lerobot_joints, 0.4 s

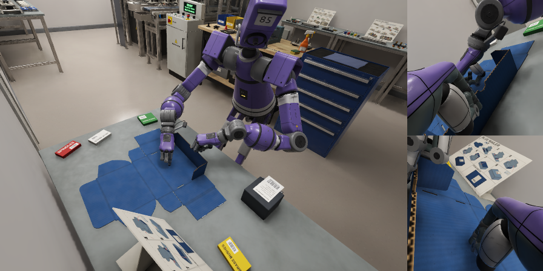R joints 62 23 -42 87 46 -45 -9, 600 -21 15, 22 21 -95, 69 65 31, 0, tips 21 44 81, 17 49 125, 6 43 75, -10 40 66. L joints 51 39 -38 118 46 -53 2, 490 53 67, 21 -23 -95, -65 69 -31, 0, tips 21 -44 80, 17 -47 124, 6 -44 74, -10 -40 67. Torso joints 412. Base. Camera 1041 478 739, -63 -45 -63, -65 76 10
{"right_j1.pos": 62.2, "right_j2.pos": 23.3, "right_j3.pos": -41.9, "right_j4.pos": 86.9, "right_j5.pos": 46.2, "right_j6.pos": -45.1, "right_j7.pos": -8.9, "right_grip.pos": 0, "right_thumb_x.pos": 20.9, "right_thumb_y.pos": 44.2, "right_thumb_z.pos": 80.8, "right_index_x.pos": 16.9, "right_index_y.pos": 49.5, "right_index_z.pos": 125.0, "right_middle_x.pos": 6.1, "right_middle_y.pos": 43.5, "right_middle_z.pos": 74.7, "right_ring_x.pos": -10.0, "right_ring_y.pos": 40.1, "right_ring_z.pos": 66.3, "left_j1.pos": 51.4, "left_j2.pos": 39.4, "left_j3.pos": -37.7, "left_j4.pos": 118.3, "left_j5.pos": 46.0, "left_j6.pos": -52.6, "left_j7.pos": 2.4, "left_grip.pos": 0, "left_thumb_x.pos": 20.7, "left_thumb_y.pos": -44.0, "left_thumb_z.pos": 80.2, "left_index_x.pos": 17.3, "left_index_y.pos": -47.2, "left_index_z.pos": 124.3, "left_middle_x.pos": 5.8, "left_middle_y.pos": -43.5, "left_middle_z.pos": 74.1, "left_ring_x.pos": -10.4, "left_ring_y.pos": -40.2, "left_ring_z.pos": 66.5, "t1.pos": 411.5, "forward.pos": 0.0, "left.pos": 0.0, "turn_left.pos": 0.0}

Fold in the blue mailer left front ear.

{"right_j1.pos": 61.8, "right_j2.pos": 23.0, "right_j3.pos": -42.6, "right_j4.pos": 85.7, "right_j5.pos": 46.2, "right_j6.pos": -45.2, "right_j7.pos": -9.4, "right_grip.pos": 0, "right_thumb_x.pos": 20.9, "right_thumb_y.pos": 44.3, "right_thumb_z.pos": 80.8, "right_index_x.pos": 18.9, "right_index_y.pos": 38.4, "right_index_z.pos": 119.9, "right_middle_x.pos": 6.1, "right_middle_y.pos": 43.5, "right_middle_z.pos": 74.6, "right_ring_x.pos": -10.0, "right_ring_y.pos": 40.2, "right_ring_z.pos": 66.3, "left_j1.pos": 57.7, "left_j2.pos": 39.9, "left_j3.pos": -33.1, "left_j4.pos": 115.7, "left_j5.pos": 48.3, "left_j6.pos": -57.5, "left_j7.pos": 6.5, "left_grip.pos": 0, "left_thumb_x.pos": 21.3, "left_thumb_y.pos": -44.4, "left_thumb_z.pos": 80.1, "left_index_x.pos": 17.3, "left_index_y.pos": -48.2, "left_index_z.pos": 124.3, "left_middle_x.pos": 5.7, "left_middle_y.pos": -43.5, "left_middle_z.pos": 74.0, "left_ring_x.pos": -10.4, "left_ring_y.pos": -40.2, "left_ring_z.pos": 66.5, "t1.pos": 411.0, "forward.pos": 0.1, "left.pos": 0.1, "turn_left.pos": 0.0}
